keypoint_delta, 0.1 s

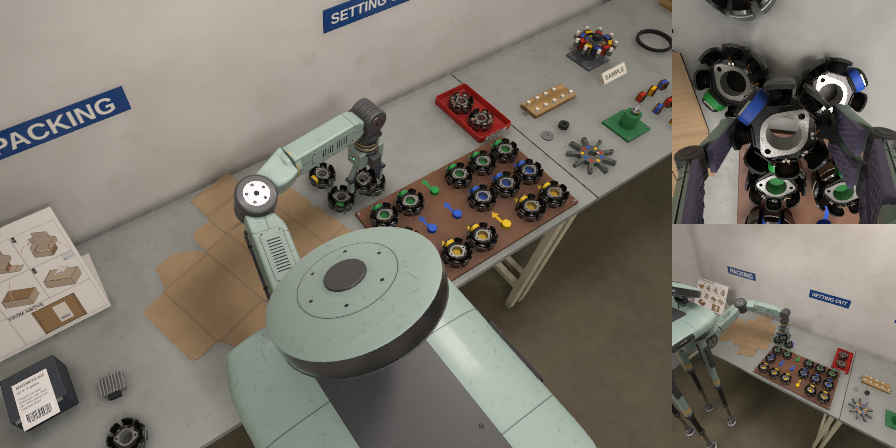R 75 1138 956, 0 100 1, 77 0 64, 82. Base. Camera 1225, 0 82 58, 100 0 0

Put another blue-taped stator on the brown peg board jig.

R555499465496500526508500469 B500500500
